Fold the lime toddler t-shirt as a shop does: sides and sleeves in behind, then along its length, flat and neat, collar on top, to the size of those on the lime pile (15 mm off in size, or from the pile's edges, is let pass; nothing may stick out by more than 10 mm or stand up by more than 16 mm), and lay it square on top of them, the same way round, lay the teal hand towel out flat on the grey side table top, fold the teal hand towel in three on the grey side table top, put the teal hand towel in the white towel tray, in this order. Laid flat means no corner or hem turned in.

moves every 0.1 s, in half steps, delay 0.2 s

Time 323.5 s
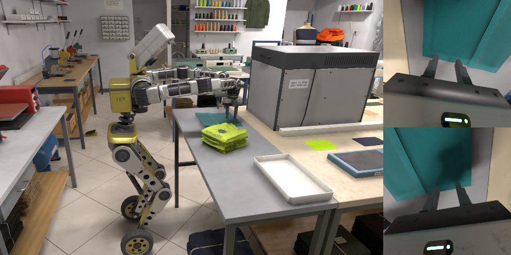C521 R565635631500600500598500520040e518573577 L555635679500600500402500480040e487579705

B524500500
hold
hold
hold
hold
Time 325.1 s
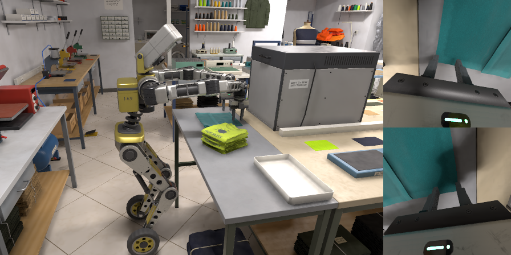C521 R575640633500600500598500520040e528575579 L565640681499600501402500479040e498582706

R500518497 L502516499
L502508499
hold
R500500500
hold
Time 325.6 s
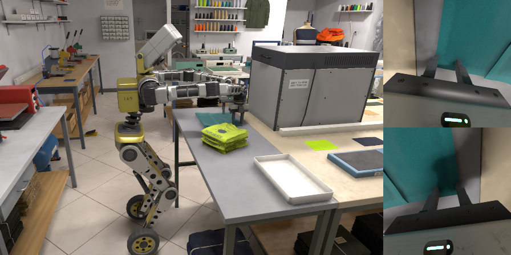C521 R575644632500600500598500520040e528578579 L565644680500600500402500480040e498585706

hold
R500502500 L500502500
R500504500 L500506500
L500508500
R500504500 L500508500
L500508500
R500504500 L500508500
R500506500
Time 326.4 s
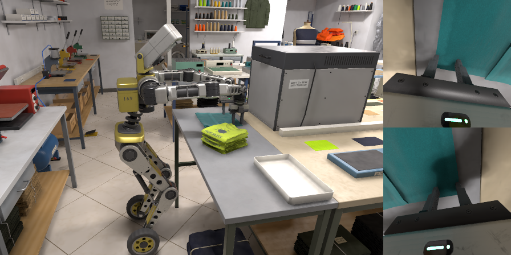C521 R575645632500600500598500520040e528578579 L565645680500600500402500479040e498585706

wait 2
R500506500500500500496 L500508500500500500496
hold
R498504501501500502494 L497508500500500500494
R497506500
R497506500500500500496 L497508500501500502496
R497506500
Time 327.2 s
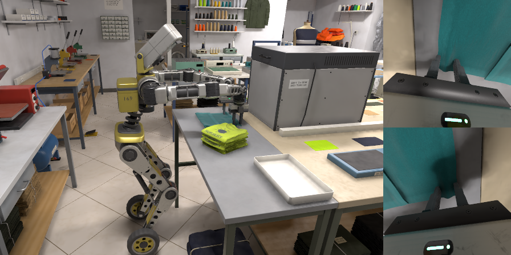C521 R575645632500600500598500520031e528578579 L565645680501600500402501480032e498585706

R499506498500500500496 L497508500498500501496
R497506500 L496508501
R497506500498500501496 L496508501501500502496
L497508500501500502500
R497506500500500500497 L497510500500500500497
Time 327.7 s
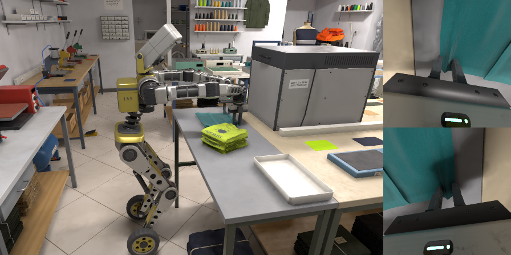C521 R574645632500600500598500520019e528578578 L564645680500600499402500480020e497585707

L496508501
R497508500500500500497 L496508501501500502496
hold
R499506498498500501493 L497508500500500503493
R497508500498500501493 L497508500498500501493
